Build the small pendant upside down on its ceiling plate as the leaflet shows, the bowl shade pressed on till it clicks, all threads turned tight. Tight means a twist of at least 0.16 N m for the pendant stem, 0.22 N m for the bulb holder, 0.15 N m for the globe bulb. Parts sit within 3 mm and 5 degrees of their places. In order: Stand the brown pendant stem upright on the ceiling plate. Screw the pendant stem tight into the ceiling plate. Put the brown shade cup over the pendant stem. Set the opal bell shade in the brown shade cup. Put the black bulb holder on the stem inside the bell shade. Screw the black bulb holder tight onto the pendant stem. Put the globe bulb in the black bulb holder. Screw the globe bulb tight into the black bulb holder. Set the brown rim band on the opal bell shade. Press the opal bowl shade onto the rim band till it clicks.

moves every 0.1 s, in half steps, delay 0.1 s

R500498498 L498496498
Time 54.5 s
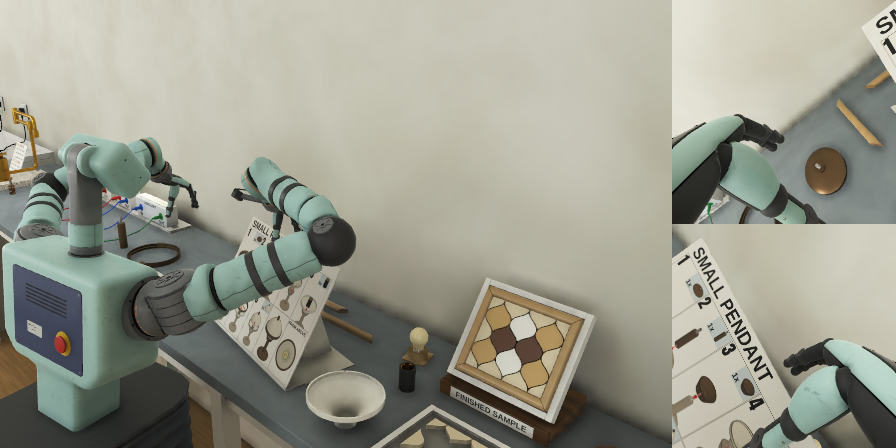C520 R468637599500600500557500582080t513490603i518589604m503590605e493605516 L390641665500600500443500418080t513510603i518411604m503410605e306622651

L480498498500504500500
L452498499500510500500
L426500499500514500500
L406500501500516500500
L408500501500516500500
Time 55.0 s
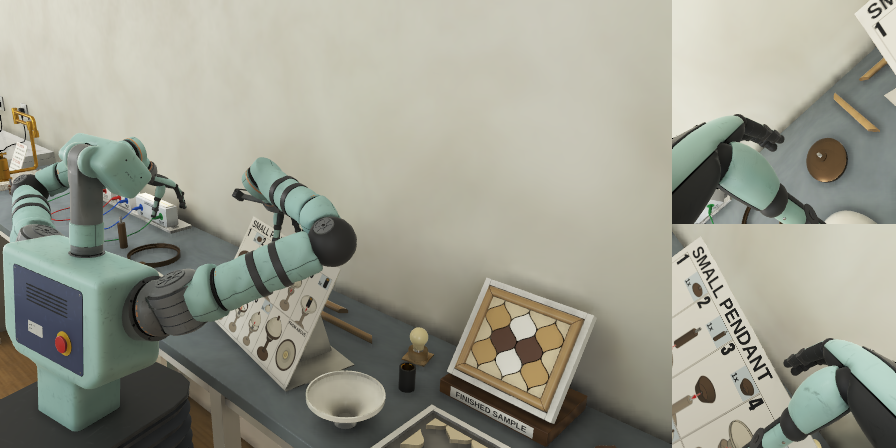C520 R468637599500600500557500582080t513490603i518589604m503590605e493605516 L378641666500600500436500423080t513510603i518411604m503410605e295622647

L426500499500514500500
L456498500500510500500
R502498498 L484496500
hold
hold
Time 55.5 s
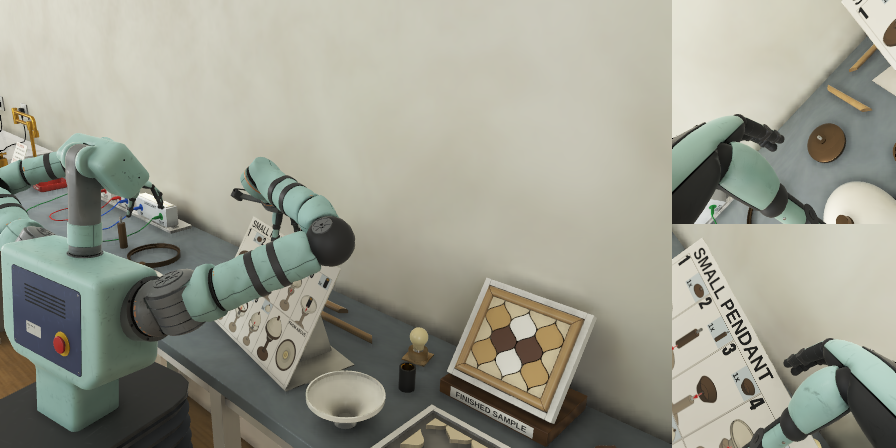C520 R468637599500600500557500582080t513490603i518589604m503590605e493605516 L364642666501600500429501429080t513510603i518411604m503410605e277616633

hold
L498498496
B500502499
B500510490
B500525477
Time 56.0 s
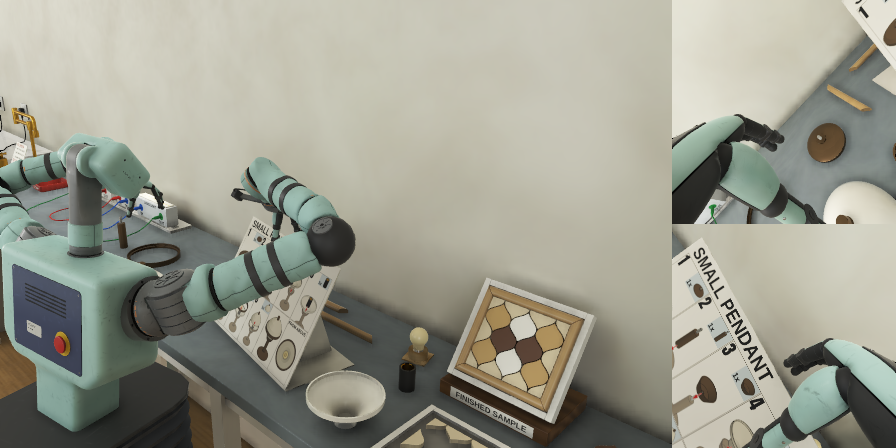C520 R468637599500600500558500582080t513490603i518589604m503590605e493605516 L364642666500600500429500429080t513510603i518411604m503410605e277616633

B501540464
B502549455
B502551453
B501547457
B501537466
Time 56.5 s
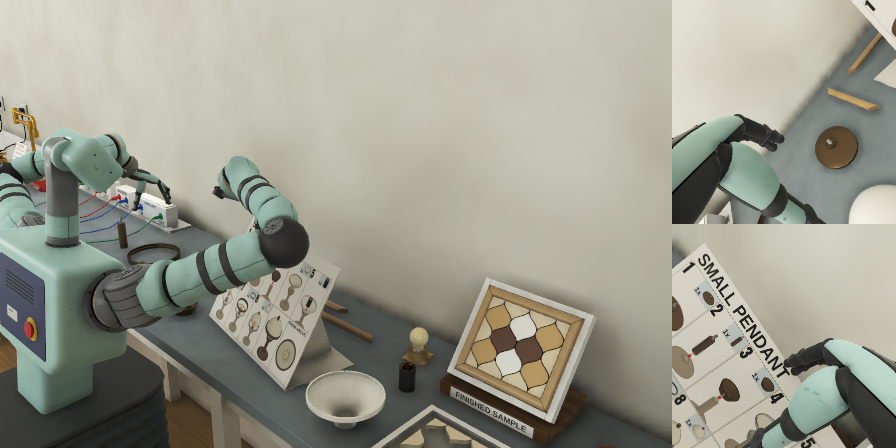C520 R457637599500600500569500572080t513490603i518589604m503590605e473605513 L365642681501600500419500441080t513510603i518411604m503410605e275616657

B501522479
B501509493
B501506500
B501513501
B501523500
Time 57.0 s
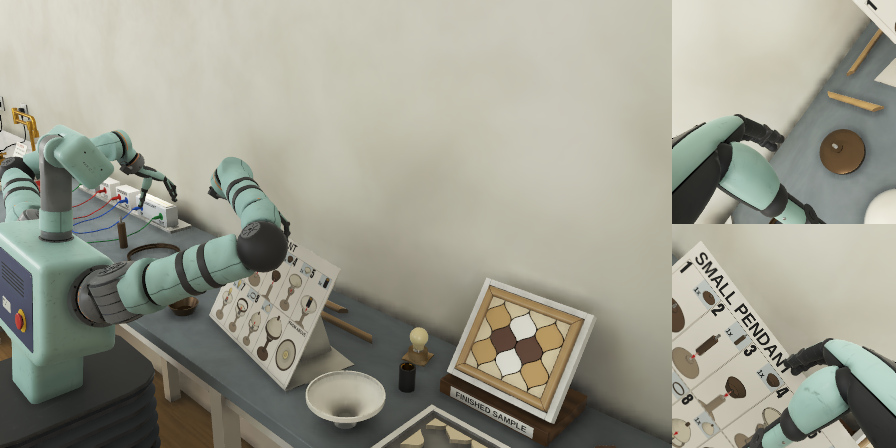C520 R455637598499600500573500568080t513490603i518589604m503590605e462605511 L368641685500600501416500446080t513510603i518411604m503410605e275617671

B502532500
B503540501
B504547501
B504553500
B505557500
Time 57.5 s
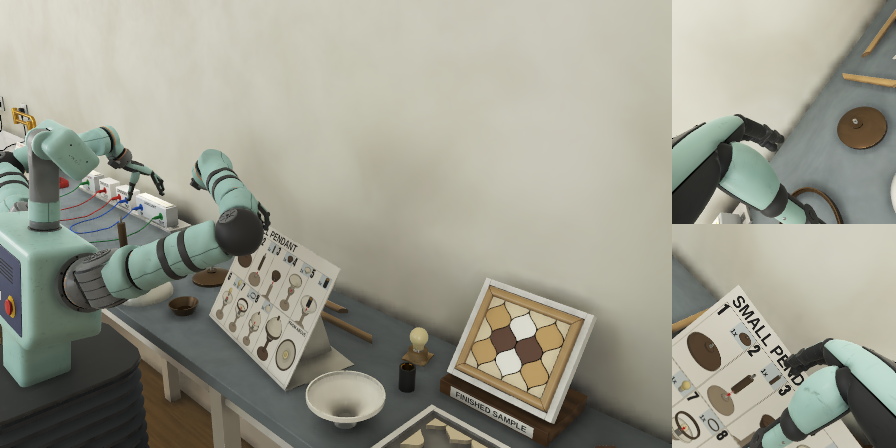C520 R440637616500600500573500568080t513490603i518589604m503590605e450605528 L353642703500600500416500445080t513510603i518411604m503410605e262616686

B505561500
B505565501
B505567501
B506568500
B506568500
